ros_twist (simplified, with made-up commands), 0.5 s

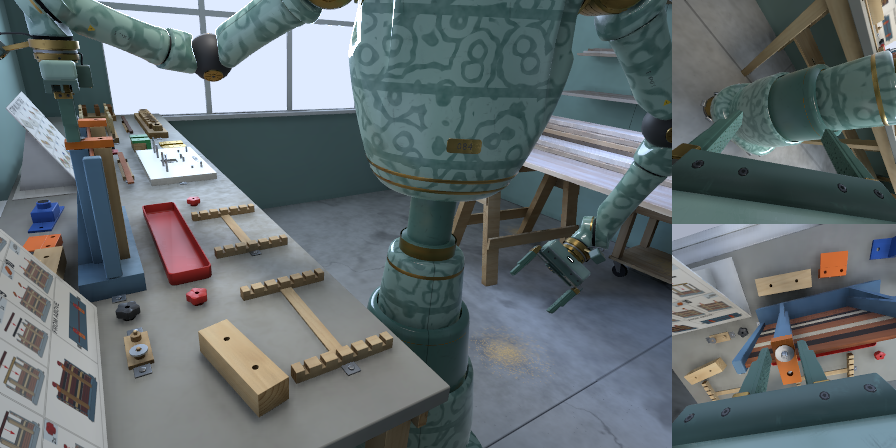R 101 -689 1098, 0 0 -100, -87 -49 0, 38. L -7 276 739, 30 -72 -62, -45 -68 58, 110. Base. Camera 847 -232 1258, -92 2 -39, 1 100 4

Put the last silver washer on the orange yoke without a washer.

right_twist: {linear: {x: 0.021, y: 0.016, z: 0.063}, angular: {x: 0.00, y: 0.00, z: 0.00}}
right_gripper: {position: 0.048}
left_twist: {linear: {x: 0.000, y: 0.000, z: 0.000}, angular: {x: 0.00, y: 0.00, z: 0.00}}
left_gripper: {position: 0.110}
cmd_vel: {linear: {x: 0.000, y: 0.000}, angular: {z: 0.000}}
